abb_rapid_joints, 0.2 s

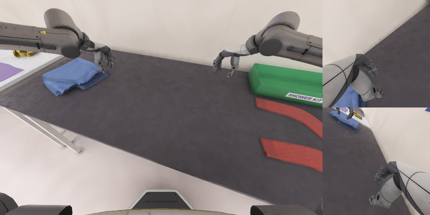R joints 67 80 -57 117 85 -58 21, 640 -292 153, -1 0 -100, 82 57 0, 43, tips 14 21 134, 25 80 135, 6 81 135, -12 82 132. L joints 104 76 -107 114 78 -40 48, 682 267 153, 0 -1 -100, -94 34 0, 43, tips 14 -21 134, 25 -81 135, 7 -81 135, -11 -81 131. Torso joints 586. Base. Head 0 49. Camera 134 -1 481, 66 0 -75, 0 -100 0
T_ROB_R: MoveAbsJ [67.4,80.2,-56.6,116.8,85.2,-57.5,21.0], vmax, fine, tool0;
T_ROB_R: g_MoveTo 43.0;
T_ROB_R: Set_thumb [13.8,21.4,134.2];
T_ROB_R: Set_index [24.9,80.4,135.1];
T_ROB_R: Set_middle [6.3,80.6,135.0];
T_ROB_R: Set_ring [-11.8,81.5,131.5];
T_ROB_L: MoveAbsJ [104.5,76.3,-106.6,113.7,77.7,-40.0,47.8], vmax, fine, tool0;
T_ROB_L: g_MoveTo 43.3;
T_ROB_L: Set_thumb [13.7,-21.1,134.0];
T_ROB_L: Set_index [24.7,-80.5,135.3];
T_ROB_L: Set_middle [6.8,-80.8,135.1];
T_ROB_L: Set_ring [-11.4,-81.0,131.2];
Set_torso [585.6];
Set_base [0.0,0.0,0.0];
Set_head [0.0,48.7];

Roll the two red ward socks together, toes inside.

T_ROB_R: MoveAbsJ [67.5,80.1,-56.7,116.8,85.1,-57.6,21.0], vmax, fine, tool0;
T_ROB_R: Set_thumb [13.7,21.7,134.2];
T_ROB_R: Set_index [24.9,80.0,135.1];
T_ROB_R: Set_middle [6.3,80.2,134.9];
T_ROB_R: Set_ring [-11.7,81.6,131.5];
T_ROB_L: MoveAbsJ [104.4,76.3,-106.6,113.7,77.7,-39.9,47.8], vmax, fine, tool0;
T_ROB_L: g_MoveTo 43.4;
T_ROB_L: Set_thumb [13.9,-21.4,134.0];
T_ROB_L: Set_index [24.7,-80.1,135.3];
T_ROB_L: Set_middle [6.8,-80.3,135.0];
T_ROB_L: Set_ring [-11.4,-80.5,131.2];
Set_base [-30.1,-57.8,-3.0];
Set_head [0.1,48.7];
